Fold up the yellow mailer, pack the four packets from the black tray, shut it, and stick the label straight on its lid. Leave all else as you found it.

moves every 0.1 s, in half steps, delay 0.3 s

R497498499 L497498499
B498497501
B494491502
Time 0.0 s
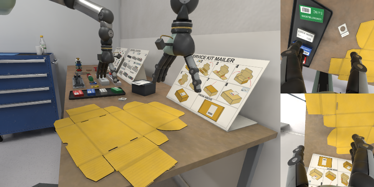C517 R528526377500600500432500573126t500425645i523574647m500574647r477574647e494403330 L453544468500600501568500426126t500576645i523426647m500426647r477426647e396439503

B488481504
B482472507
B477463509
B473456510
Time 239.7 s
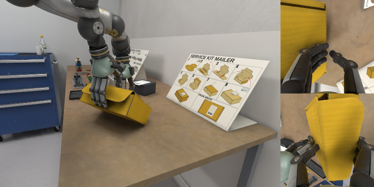C517 R474541394519594529448535422079t500470645i523567645m500568645r477568645e489433318 L484553420512599499559494580003t500515645i523495644m500494644r477493645e413462374

Li500477504m500480504r500483503
Li500476504m500480504r500483503
Li500476504m500480504
Lm500480504r500484504
Li500477504
Li500476504m500481503r500484503
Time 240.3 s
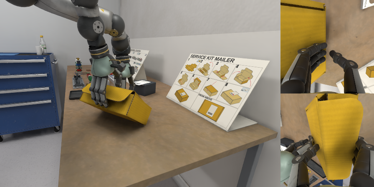C517 R474541393519593530448536422077t500470647i523565646m500565646r477565646e489432318 L484553420512599499559493580008t500515645i523490646m500489646r477488646e413462374

R506518506 Lm500481503r500485503
R500508496499502498500 Lm500481503
R489494481509502492500 Li500477504
R482480471515504489500 Lr500488502
R479468466516504488500i500501501m500501501r500501501 Lr500491502
R476466465513502490500i500507500m500507500r500507500 Li500486503m500491502r500495501
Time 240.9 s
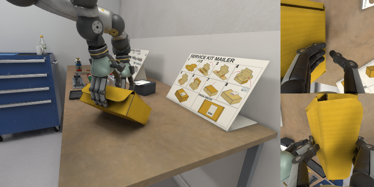C517 R473541393520593531449537423076t500470647i523565646m500565646r477565646e490432318 L484553420512599499559494581012t500515645i523486647m500486647r477485647e413462374

R474468462509500492500i500511498m500511498r500510498e494470494 Li500490502m500495502r500500501
R475466464i500510497m500509498r500508498 Li500496501m500501501r500509498
R475464464i500504498m500504499r500503499 Li500500501m500505500r500511498
R483458473495502503500i500497500m500497500r500497500 Li500509499m500511498r500509498
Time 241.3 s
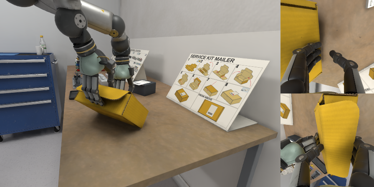C517 R469535386528586542452550428061t500484644i523564647m500564647r477564647e491427315 L483555418511599497559496580024t500515645i523474649m500474649r477475649e413463374

R489452485490502506500i500493501m500491501r500490502 Li500514497m500512497r500505499
R495462496490500506500i500494502m500489502r500487503 Li500513497r500503499
R497484499m500493501r500485502 Li500509498
Rm500499501r500488502 Lm500503499
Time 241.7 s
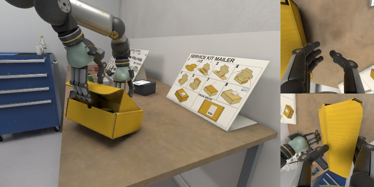C517 R464527380529586543452552429057t500496639i523570645m500570645r477570645e490420313 L484556417511599498559495580021t500515645i523473650m500477649r477484648e413463374

Ri500499500m500502500r500496501
Rm500503500r500507500 Lm500501500
Rr500514498
Rr500518495
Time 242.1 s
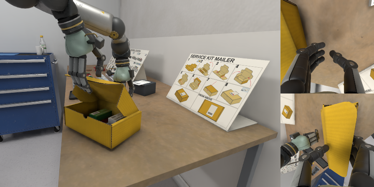C517 R464522379526588539451547427047t500496639i523565647m500561647r477555648e490417311 L484556417511599498559495580012t500515645i523486647m500486647r477487647e413463375

R500500500r500518494 L493498495
Rr500508497
Rr500496501
R497500499m500500499r500490503
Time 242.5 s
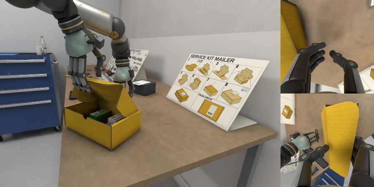C517 R464522379526588539451547427050t500496639i523564647m500564647r477566646e490417311 L484556417512599498559495580011t500515645i523487647m500487647r477487647e413463375

Rr500491503
R494500494t500474506i500481502m500477501r500474503 L490502494
R482500476t500463507i500479501m500477500r500478501 L481502483503500498500e474472540
R470498459498498501500t500463505i500478499m500483500r500482500 L475498472506502494500e451454569
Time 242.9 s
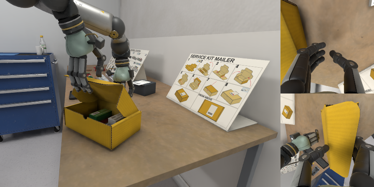C517 R464522379526588539451547427050t500497639i523564646m500564647r477570645e490417311 L484556417512599498559495580011t500515645i523487647m500487647r477487647e413462375

R467488454497498502500t500474501i500492498m500493499 L473490469507504492500e445462570
R470476459495500503500i500499499 L474492471506504494500
R478466469495500503500m500501500 L487496480505502497500
R487462477495500503500 L497500490502500499500
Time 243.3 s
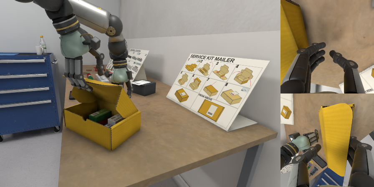C517 R461522375526589539451546426058t500468646i523545647m500544647r477547647e490417311 L482557415513599500560492580011t500515645i523487647m500487647r477487647e407456384

R495478487
hold
hold
hold
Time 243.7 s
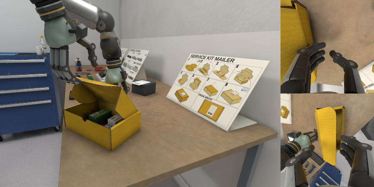C517 R456516368524590536450543425071t500455645i523543646m500543646r477544647e490412308 L478556411516599504560487579011t500515645i523487647m500487647r477487647e400453391

hold
hold
hold
hold
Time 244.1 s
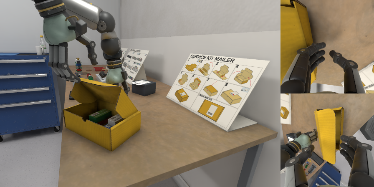C517 R456515368524591535450542424072t500454645i523543646m500544646r477544647e490411308 L479556411516599503560488579011t500515645i523487647m500487647r477487647e400453390

hold
L500498500
hold
L499498498
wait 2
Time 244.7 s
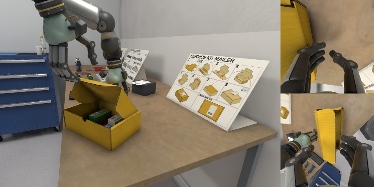C517 R456515368524591535450542424072t500454645i523543646m500544646r477544647e490411308 L479556411516599503560488579011t500515645i523487647m500487647r477487647e401453390

R501510502497500502500t500498500i500503500m500502500r500502500 L502504499490500494500
R503520505492500507500t500494500i500506500m500506500r500506500e506514503 L506510499481498486500
R504524507491500508500t500491500i500509500m500509500r500509500e507518505 L507512501477496483500
R502522508491500505500t500489500i500511500m500511500r500511500 L507512501477496483500
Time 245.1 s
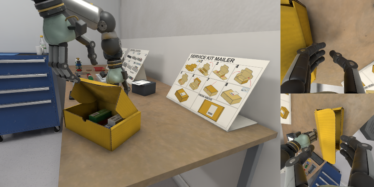C517 R456515368524591535450542424072t500454645i523544646m500544646r477544647e490411308 L479556411516599503560488579011t500515645i523487647m500487647r477487647e401453390

R503524505491500505500t500488500i500512500m500512500r500511500 L508512498477498483500
R503524505492500507500t500487500i500512500m500511500r500511500 L507510496479498482500
R504524507492500507500t500490500i500508500m500508500 L508510493480498481500
R503522505491500505500 L507512492482498480500
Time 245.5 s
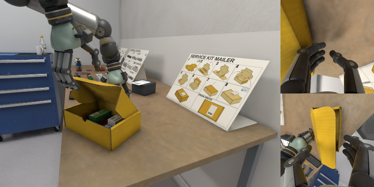C517 R457521369519594528448534422090t500445645i523554647m500554647r477554647e491414309 L482559411528595486557495582011t500515645i523487647m500487647r477487647e397458393

R503524505490500506500t500498500 L505512488484500479500
R503524505491500508500 L503512489484500479500
R504524507492500507500 L503512489484498479500
R504524507491500505500 L504512491487498480500
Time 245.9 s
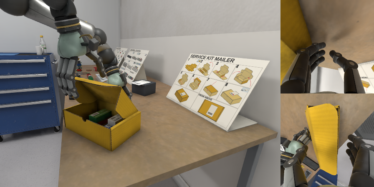C517 R458526371515596522447527420110t500435645i523563647m500563647r477563647e492419310 L484562410541587474556499583011t500515645i523487647m500487647r477487647e392465396

R505524509 L502506492492500486500
R505524509497500502500
R507526508500500500500 L498498497499500498500
R508528509503500498500 L498498497
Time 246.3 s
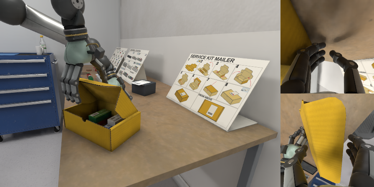C517 R459532373510598515446518418111t500435645i523563647m500564647r477563647e492423312 L485565408553578465555500583010t500515645i523487647m500487647r477487647e386472397

R508530509507500496500
R507528512509500495500
R508528514 Lm500498500
R512526518503500498500t500501500r500500499e494518510
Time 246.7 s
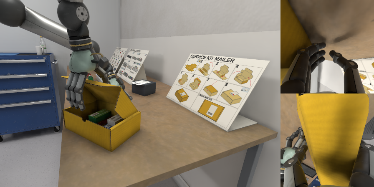C517 R461538375511598516446519418111t500435645i523564647m500564647r477563647e492428315 L486565408554576464555500583010t500515645i523487647m500488647r477487647e386473397

R515524523e491516512 Lm500497500
R516520525498500501500t500504501
R516514525500500500500m500499500 Lm500496501
R519510526505500497500 Lm500495501
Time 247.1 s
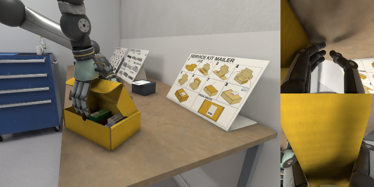C517 R463544379514597521447525419114t500432644i523564647m500564647r477563647e491432316 L486565408554576464556500583009t500515645i523487647m500489646r477487647e386473397

R518500524515500489500i500499500
R513494520523500485500r500500501 Lm500494501
R507494512517500490500
Rt500499500
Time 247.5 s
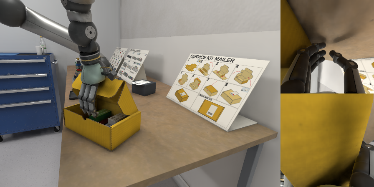C517 R467547384516596523447528420110t500436645i523564646m500564646r477564646e490434318 L486565409554576464556500583009t500515645i523487647m500488646r477487647e386474397

Ri500499501
R500498500500500500500
hold
Rr500499500 L497498495
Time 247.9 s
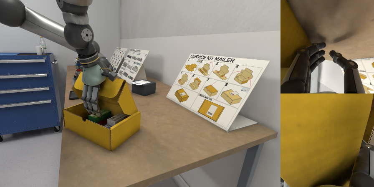C517 R469546387521592533449539423110t500435645i523564646m500564646r477564647e490434318 L486565408554576464556500583011t500515645i523487647m500486647r477487647e386474397

hold
Ri500499500 Lm500498501
R499496494t500501500i500501500
R491488475495500503500t500505500
R481476458491498505500 Lm500499500
R474464450t500505501i500496501m500496501r500496501 Lm500500499
R473456451500500500500i500497501r500497501e506462483 Lm500501499
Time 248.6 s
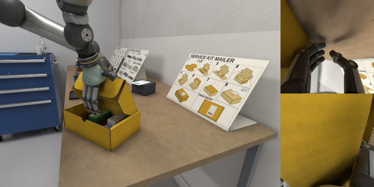C517 R469546387521592533449539423111t500435645i523564647m500564646r477564647e490434318 L486565408554576464556500583012t500515645i523487647m500485647r477487647e386473397

R472448454505500497500t500503501i500496501r500497501 Lm500501500
R473442456506500494500t500503500m500497500r500497500 Lm500501500
R476438461504500495500t500504501i500498500
R481436470503500498500t500505501i500497500m500497500r500497500
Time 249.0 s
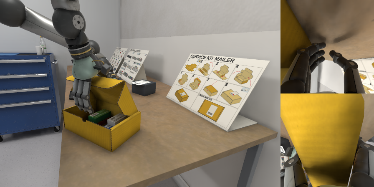C517 R464539378519593530449536422103t500440646i523562647m500561647r477561647e492428314 L486565408554576464556500583012t500515645i523487647m500486647r477487647e386473398

R485434477t500506500i500496499m500497500r500497500
R491444484t500507500i500496500m500496500r500496500
R496472493t500496498i500502499m500500499r500501499
Rt500497498i500500499m500498499r500498499
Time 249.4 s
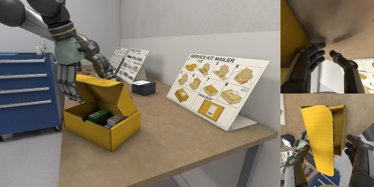C517 R459526370522591534450541423097t500443647i523559648m500558647r477558647e492418310 L486565408554576464556500583011t500515645i523487647m500486647r477487647e386473397

Rt500497499i500501500m500499500r500500499
R501494502t500498500i500501500m500499500r500500499
R504480511t500502500i500498500m500497500r500498500 L497498495500498500500
R510470522t500506500i500494500m500493500r500494501 L496498493500496500500
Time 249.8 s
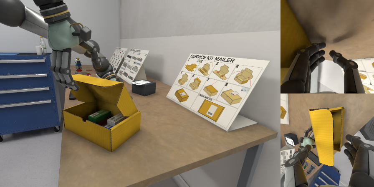C517 R458518368522591534450541423094t500444646i523558647m500556647r477556647e492413307 L486565408554576464555500583011t500515645i523487647m500486647r477487647e386473397

R511472528500498500500t500509499i500490499m500490500r500491500
R511482528t500510500i500489500m500495500r500495500
R515498526t500507500i500496500m500495500r500495500
R513512520i500496500r500495500
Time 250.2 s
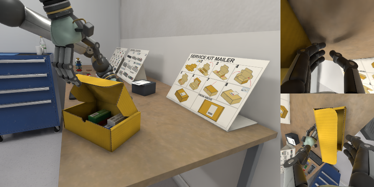C517 R459515371522591534450541423089t500445645i523556647m500552646r477554646e492412306 L486565408554576465554500584011t500515645i523487647m500487647r477487647e385474398

R507522512t500498500i500497500r500496500
R501530502t500500499
R494534490t500500499m500498500r500498500
R489538481t500513499i500493500m500492500r500492500
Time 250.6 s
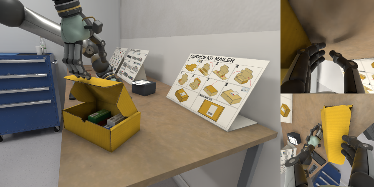C517 R462514377521592534451540423074t500453645i523547647m500545647r477547647e492413307 L485565408554577465554500584011t500515645i523487647m500487647r477487647e385474398

R487538480t500522497i500487499m500488499r500487499e496518514
R488540482t500500501i500499500m500502500r500501500e496518514
R492542486t500493501i500504500r500506500e499528514
R496544493500500500500i500508500
